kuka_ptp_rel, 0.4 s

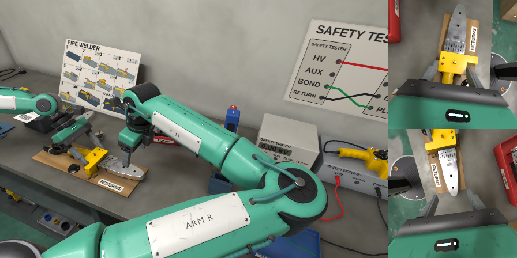R joints 105 73 -95 126 -77 82 -16, 460 -301 126, 9 22 -97, 93 -36 0, 74. L joints 94 15 -102 92 120 -51 133, 526 -133 50, -22 -56 -80, -93 37 0, 67. Torso joints 519. Camera -12 -457 599, 79 -3 -62, 0 -100 6

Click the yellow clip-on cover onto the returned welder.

L: PTP_REL {A1 -0.27, A2 -0.04, A3 0.04, A4 -0.21, A5 0.10, A6 -0.07, A7 -0.22}
L: GRIP(86.4)
